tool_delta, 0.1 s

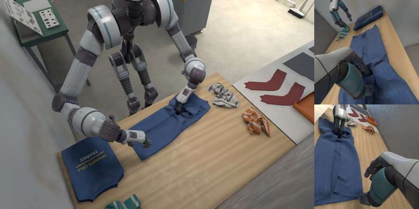R -110 1026 426, 0 100 -1, 100 0 8, 51, tips 21 22 153, 30 93 155, 6 93 155. L 160 1117 749, 0 100 0, 61 0 79, 28, tips 22 -32 153, 30 -82 154, 6 -79 154. Base. Camera 1971, 0 83 56, 100 0 0

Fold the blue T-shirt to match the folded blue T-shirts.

R500500500500500500501t500500500i500501500m500501500 L500500500500500500493t500496500i500504500m500505500 B500500500
